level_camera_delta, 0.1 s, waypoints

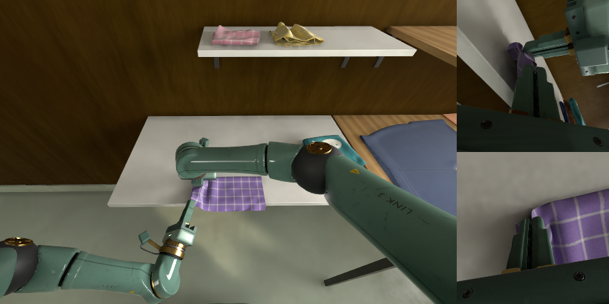R -94 550 372, 0 93 37, 100 0 0, 2. L -122 548 267, 21 0 98, 60 -79 -13, 3. Base. Head 0 48. Camera 1346, 0 74 67, 100 0 0

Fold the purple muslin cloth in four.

R505492499500500501498 L508486501504500522497 B500500500 E499500
